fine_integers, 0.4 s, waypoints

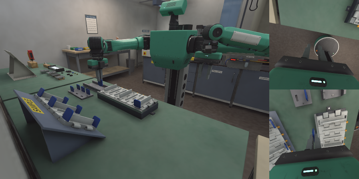R 704 -127 157, -1 0 -100, -100 1 1, 5. L 417 379 209, 0 -1 -100, 1 -100 1, 26. Base. Camera 1154 556 409, -69 -61 -38, -66 75 0
70427,-12726,15681,22088,-22245,-7,491,41704,37906,20943,31364,163,7,2630,0,0,0

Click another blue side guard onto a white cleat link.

67708,-2227,14168,22241,-22187,6,0,41694,37939,20935,31365,163,12,2630,8,2,2
